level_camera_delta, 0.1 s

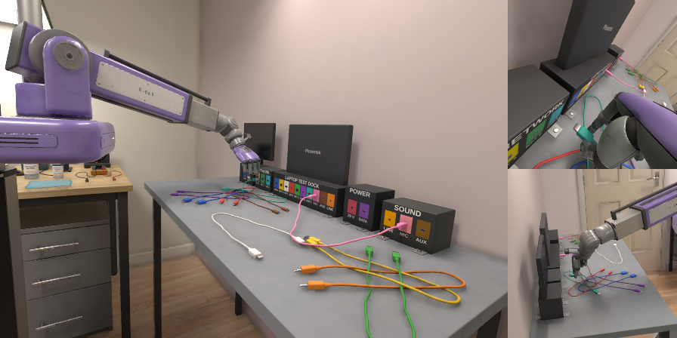R 8 186 1042, 15 98 10, 64 -1 -77, 0, tips 16 36 122, 16 64 122, 7 33 70, -8 28 65, -17 31 57. Base. Camera 248, 1 14 99, 100 -5 0

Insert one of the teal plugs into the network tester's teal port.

R517505513497500501500t501508497i501494499m500500500r500500499l501500500
